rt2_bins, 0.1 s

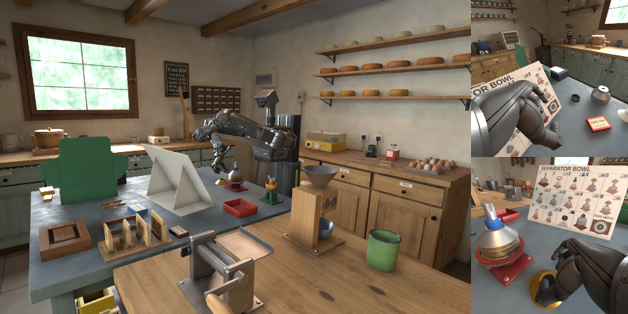R 457 74 61, -19 56 -81, 94 33 0, 25, tips 14 13 91, 13 66 91, 5 37 62, -8 34 55, -17 32 50. L 618 141 282, -15 -57 -81, -97 26 0, 25, tips 13 -13 90, 14 -66 91, 5 -37 62, -8 -34 55, -18 -33 50. Base. Camera 1191 1489 491, -49 -85 -20, -87 50 2

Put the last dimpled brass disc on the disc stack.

0 129 129 117 128 128 128 176 128 128 128 128 128 128 128 128 128 128 128 128 128 128 128 128 128 128 128 128 128 175 128 128 128 128 128 128 128 128 128 128 128 128 128 128 128 128 128 128
